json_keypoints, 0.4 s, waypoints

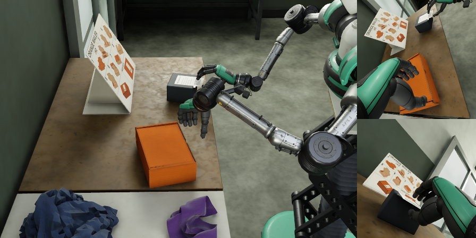R 550 -254 80, 86 -5 -50, 50 -4 87, 29, tips 15 25 124, 21 69 126, 4 69 126, -13 70 121, -28 72 109. L 518 233 185, 0 0 -100, -51 86 0, 56, tips 15 -12 124, 21 -82 125, 4 -82 125, -13 -83 122, -27 -85 109. Base. Camera 417 1416 1011, 11 -82 -56, -99 -14 1
{"right": {"points": [446.1, -248.0, 140.0, 537.4, -253.5, 58.5, 562.1, -255.2, 101.2], "thumb": [15.0, 24.9, 123.9], "index": [20.9, 69.1, 125.7], "middle": [3.9, 69.4, 125.5], "ring": [-12.7, 69.7, 121.3], "little": [-27.5, 72.3, 109.4]}, "left": {"points": [518.7, 233.6, 304.6, 498.9, 266.0, 184.6, 537.8, 200.8, 184.6], "thumb": [15.2, -11.5, 124.1], "index": [21.0, -82.4, 125.4], "middle": [3.9, -82.5, 125.1], "ring": [-12.7, -82.8, 121.9], "little": [-27.2, -84.5, 109.2]}, "base": [0.0, 0.0, 0.000]}

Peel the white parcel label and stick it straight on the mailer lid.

{"right": {"points": [445.9, -248.8, 139.9, 540.6, -253.6, 64.0, 558.7, -254.8, 95.4], "thumb": [15.0, 31.3, 124.5], "index": [20.9, 60.1, 125.8], "middle": [4.0, 61.9, 125.6], "ring": [-12.7, 63.6, 121.4], "little": [-27.6, 65.6, 109.4]}, "left": {"points": [518.6, 233.3, 304.1, 499.1, 265.4, 184.2, 537.6, 201.3, 184.1], "thumb": [15.2, -11.7, 124.1], "index": [21.1, -81.3, 125.4], "middle": [4.0, -81.8, 125.1], "ring": [-12.6, -82.0, 121.9], "little": [-27.2, -84.0, 109.2]}, "base": [0.6, -0.1, 0.000]}
